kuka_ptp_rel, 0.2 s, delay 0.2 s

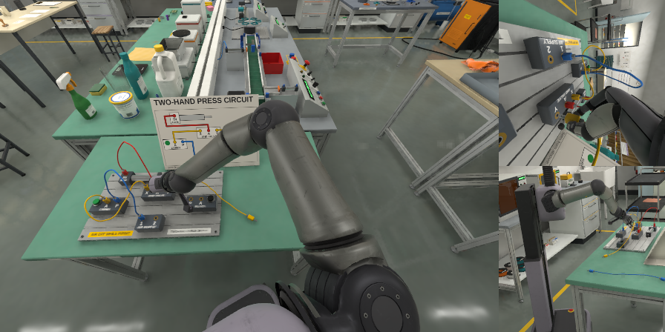R joints 109 11 43 96 21 25 -117, 563 76 106, 56 -13 -82, 30 95 5, 6, tips 13 22 104, 14 43 106, 5 38 52, -9 36 47. Torso joints 822. Base. Camera 119 -34 668, 56 -27 -79, -44 -90 0

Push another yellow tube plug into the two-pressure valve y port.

PTP_REL {A1 -2.89, A2 -0.36, A3 0.48, A4 -2.89, A5 -4.27, A6 0.10, A7 -0.35}
GRIP(0.0)
